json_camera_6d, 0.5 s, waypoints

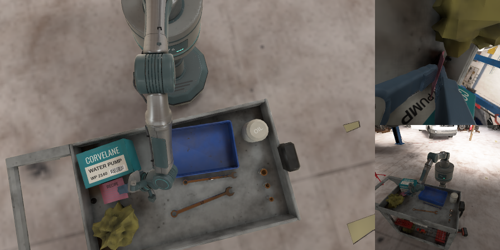R -270 266 987, -77 34 54, -54 8 -84, 2. Camera 1953, 0 -12 -99
{"arm": {"position": [-0.270, 0.266, 0.987], "rotation": [0.333, 0.935, -0.122, -0.543, 0.084, -0.836], "gripper": 0.002}}

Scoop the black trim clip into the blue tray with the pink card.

{"arm": {"position": [-0.310, 0.282, 0.984], "rotation": [0.301, 0.946, -0.118, -0.548, 0.070, -0.833], "gripper": 0.000}}
